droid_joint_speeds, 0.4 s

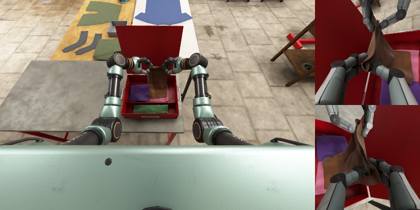R joints 26 -6 81 34 -73 1, 663 -46 1089, 48 62 -61, 86 -19 48, 0, tips 0 -5 143, 12 7 145, -12 7 145. L joints 26 -6 81 35 -72 1, 664 50 1089, 48 -63 -61, -85 -19 -48, 0, tips 0 5 143, 12 -7 145, -12 -8 145. Torso joints 896. Base. Head 0 63. Camera 118 0 1637, 45 0 -89, 0 -100 0

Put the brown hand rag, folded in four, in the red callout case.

[0.05, 0.01, -0.23, 0.03, 0.21, -0.13, 1.00, 0.000, 0.000, 0.000, 0.000, 0.000, 0.000, 0.000, 0.000, 0.000, 0.05, 0.00, -0.23, 0.01, 0.21, -0.13, 1.00, 0.000, 0.000, 0.000, 0.000, 0.000, 0.000, 0.000, 0.000, 0.000, 0.000, 0.000, 0.000, 0.000, 0.00, 0.00]
